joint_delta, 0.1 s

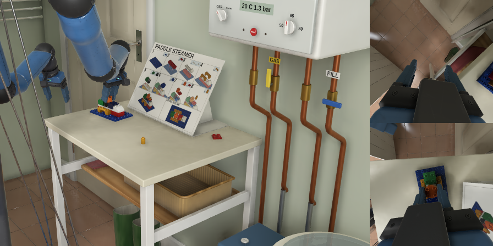R joints -30 40 54 16 -82 -53, 594 156 69, 4 35 -94, 99 -13 0, 30. L joints 21 8 100 0 -89 -1, 526 383 41, 32 12 -94, 33 -94 -1, 72. Torso joints 678. Base. Camera -801 -1161 677, 78 52 -35, 56 -82 2

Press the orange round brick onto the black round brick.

R498502496496501501515 B500500500
